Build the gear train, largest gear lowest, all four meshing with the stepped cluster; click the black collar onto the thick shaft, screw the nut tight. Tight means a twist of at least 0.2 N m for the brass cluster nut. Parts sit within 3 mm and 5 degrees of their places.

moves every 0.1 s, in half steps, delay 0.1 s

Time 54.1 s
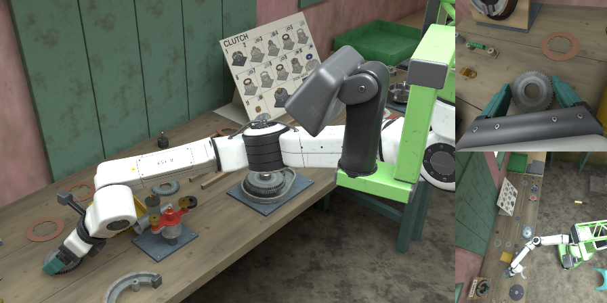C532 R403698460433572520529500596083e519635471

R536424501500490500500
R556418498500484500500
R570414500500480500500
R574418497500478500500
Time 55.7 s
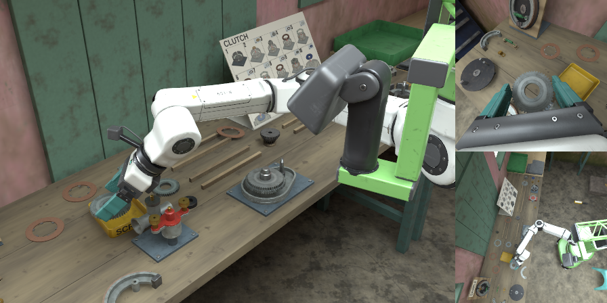C532 R435662465430572501501500600083e548619500

B475472446
B472469441
B473470442
B477474449
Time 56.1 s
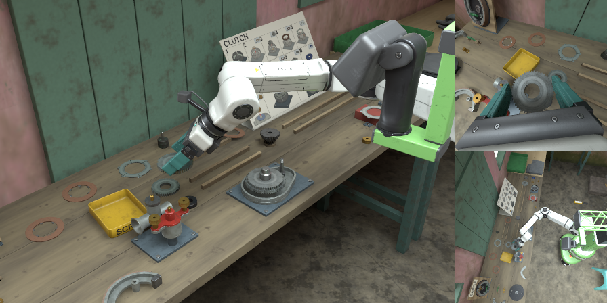C532 R470662507431572513518500598083e584619521

B483481462
B491490479
hold
hold
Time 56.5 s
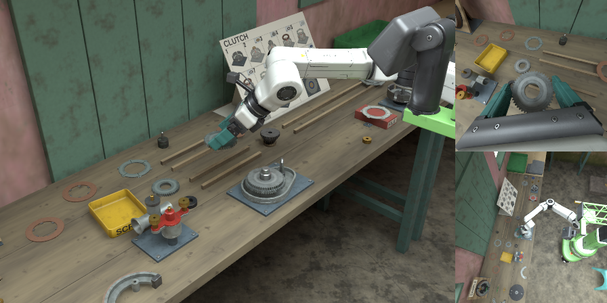C532 R492662528433572519527500596083e612619533

hold
hold
hold
R506498498
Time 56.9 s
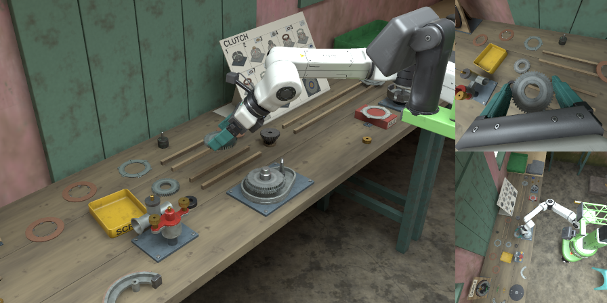C532 R491662528433572519527500596083e612619533

R528504491500492500500
R553512484500484500500
R579520479500478500500
R593528475498472500500
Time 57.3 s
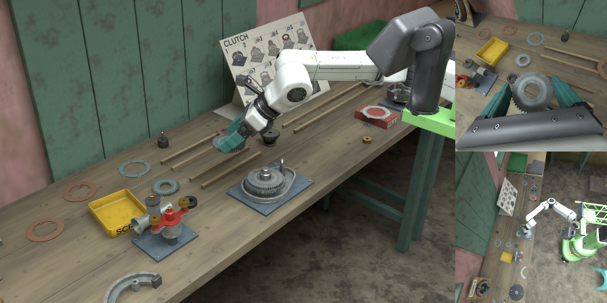C532 R499664526432572514520499598083e618620534

R595536473498472500500
R587542475498474500500
R559542482500482500500
R530538491500492500500
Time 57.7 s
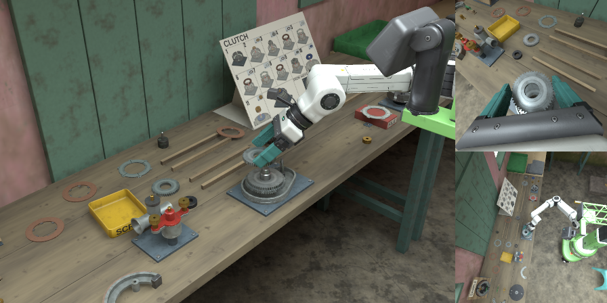C532 R518672520430572501501500600083e639626533

R510526496
R504510500
R502500500500498500500
hold
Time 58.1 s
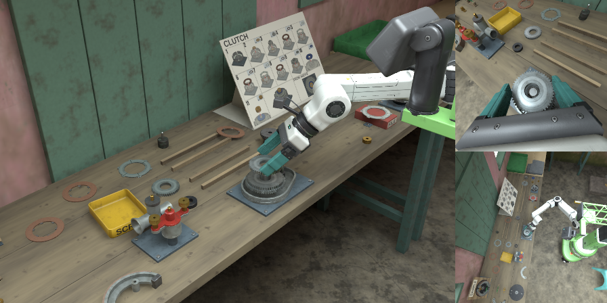C532 R520676520430572499499500600083e643630531

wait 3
R502498500
hold
R502500500
hold
hold
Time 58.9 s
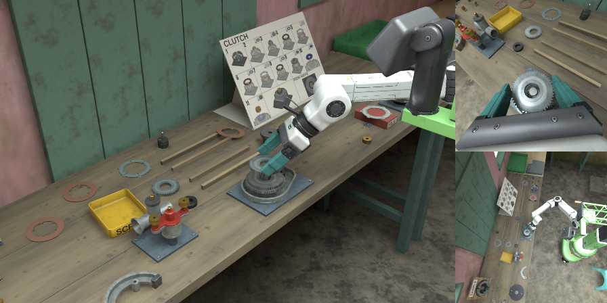C532 R520677520430572499498500600083e643630531

hold
R500500500
R500504500
R502508500
R502510500
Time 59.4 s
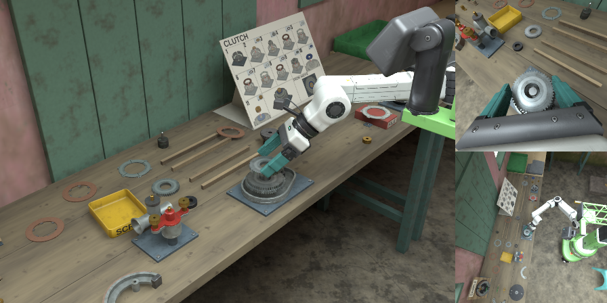C532 R520678520430572499498500600083e643630531

R500510500
R500508500
R500508500
R502510500
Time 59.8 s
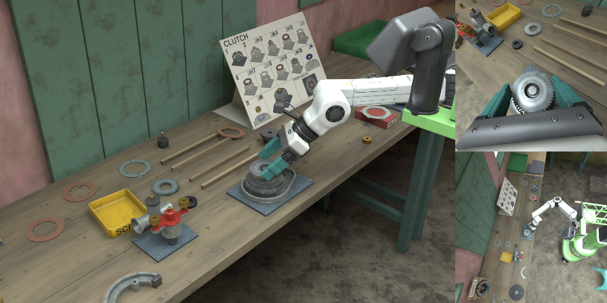C532 R520680520430572499498500600083e643632531

R500510500
R500508500
R502510498
R502510498
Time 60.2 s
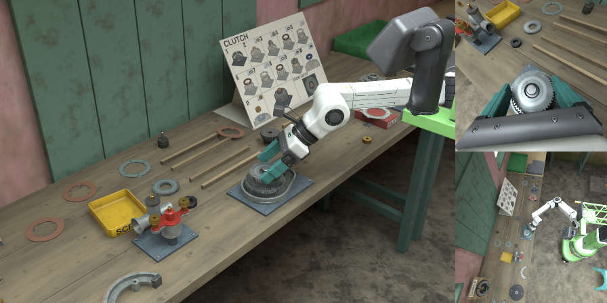C532 R520683520430572499498500600083e643633530

R502510500
R502510500
R502506500
hold
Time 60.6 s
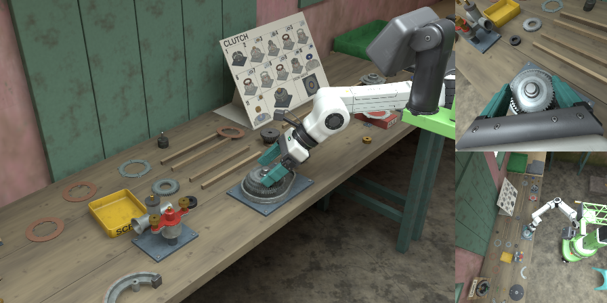C532 R520685520430571499498500600083e643635530

hold
R500500500500502500510
R500500500500502500508
R500500500500500500500
hold
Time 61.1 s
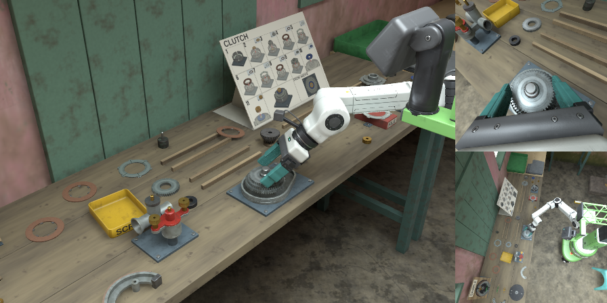C532 R520685520430571499499500600083e643635530

hold
hold
R496488500
R490470500500502500500
